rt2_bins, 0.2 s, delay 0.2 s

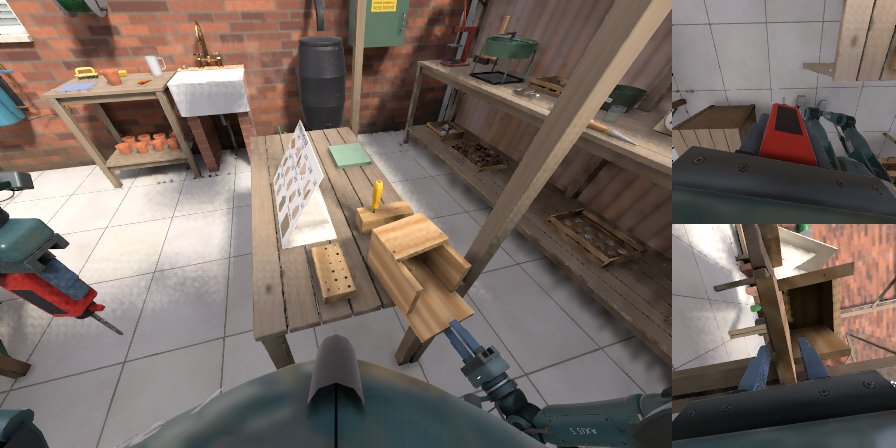R 368 -296 12, 91 42 0, -1 2 100, 41. L 296 400 322, -1 -1 -100, 1 -100 1, 42. Base. Head 0 44. Camera 112 0 633, 72 0 -70, 0 -100 0

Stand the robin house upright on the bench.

0 136 132 128 128 128 128 187 128 128 128 128 128 128 181 128 128 128 128 128
